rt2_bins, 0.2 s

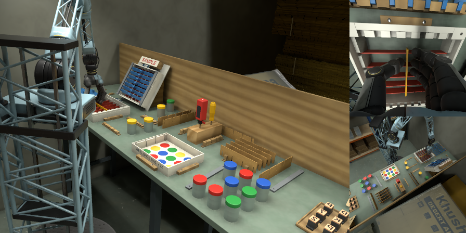R 640 58 51, 6 -6 -100, 71 -69 9, 15, tips 0 -20 176, 30 18 178, 0 18 178, -30 18 179. Base. Camera -1079 -597 672, 93 7 -37, 10 -99 6

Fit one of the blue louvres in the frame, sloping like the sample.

0 128 128 135 128 128 128 230 128 128 128 128 128 128 128 128 128 128 128 128 128 128 128
